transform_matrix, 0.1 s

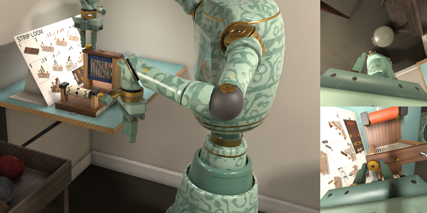R 546 -320 209, 0 0 -100, -87 49 0, 37. L 431 325 124, 0 0 -100, 25 -97 1, 43. Base. Camera 568 1489 741, -17 -90 -40, -98 16 7
right matrix: -0.494 -0.869 0.001 0.546 -0.869 0.494 0.000 -0.320 0.000 -0.001 -1.000 0.209; gripper: 0.037
left matrix: 0.967 0.255 0.004 0.431 0.255 -0.967 -0.004 0.325 0.003 0.005 -1.000 0.124; gripper: 0.043
base: 0.000 0.000 0.000

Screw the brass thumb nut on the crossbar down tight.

right matrix: -0.046 -0.999 0.000 0.546 -0.999 0.046 0.000 -0.322 0.000 0.000 -1.000 0.209; gripper: 0.044
left matrix: 0.967 0.255 0.003 0.431 0.255 -0.967 -0.004 0.325 0.002 0.005 -1.000 0.124
